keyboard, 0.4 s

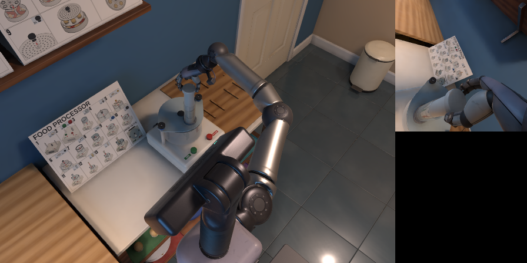R -30 874 867, -1 100 -1, -97 -1 23, 46, tips 12 9 105, 20 68 105, 5 67 105, -8 36 47. Base. Camera 1257, 0 80 61, 100 0 0

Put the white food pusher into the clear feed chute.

> x15 thumb -1 -14 2 index 1 6 1 middle 0 6 1
